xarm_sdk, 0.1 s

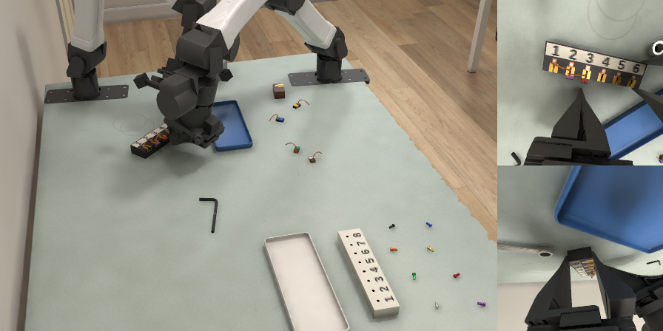R 235 -66 22, 42 -36 -83, 66 75 1, 39. L 334 -92 24, -18 -21 -96, -76 65 0, 0. Camera 1439 -38 731, -81 8 -58, 11 99 -2
right.set_servo_cartesian([235.2, -65.6, 22.1, 179.5, 33.6, 138.3])
right.set_gripper_position(447)
left.set_servo_cartesian([334.4, -91.7, 23.6, -179.8, -16.1, -130.8])
left.set_gripper_position(0)

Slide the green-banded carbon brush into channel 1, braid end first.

right.set_servo_cartesian([235.4, -65.3, 22.1, 179.4, 33.6, 138.3])
right.set_gripper_position(401)
left.set_servo_cartesian([330.4, -95.3, 24.4, -179.7, -17.0, -131.2])
left.set_gripper_position(2)
